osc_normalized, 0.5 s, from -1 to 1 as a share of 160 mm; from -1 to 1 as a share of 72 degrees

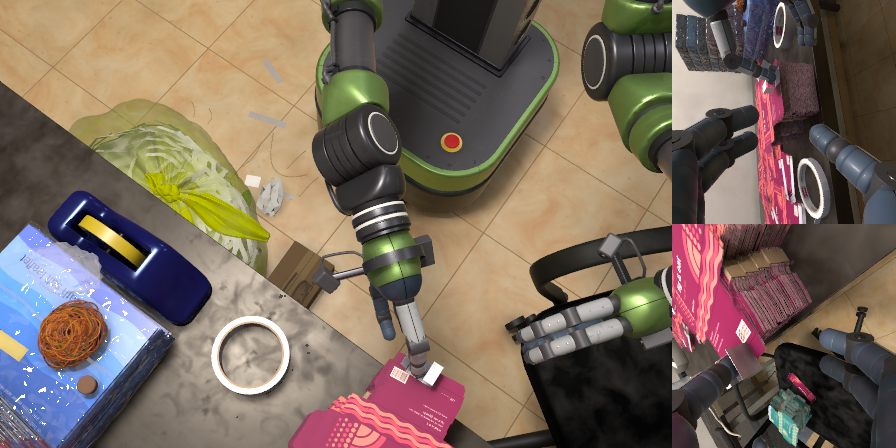R 687 313 61, 39 54 -74, -44 -60 -67, 55, tips 0 -37 146, 12 35 146, -12 36 146. L 610 428 100, 77 -56 -31, -25 17 -95, 39, tips 0 29 145, 12 -27 146, -12 -27 147. Camera 842 321 836, -27 -20 -94, -60 80 1

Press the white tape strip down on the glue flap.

[-0.004, -0.001, -0.014, 0.000, 0.000, 0.000, 0.12, 0.000, 0.000, 0.000, 0.000, 0.000, 0.000, 0.000, 0.000, 0.000, 0.000, 0.000, 0.000, 0.000, 0.000, 0.000, 0.38, 0.000, 0.000, 0.000, 0.000, 0.000, 0.000, 0.000, 0.000, 0.000]
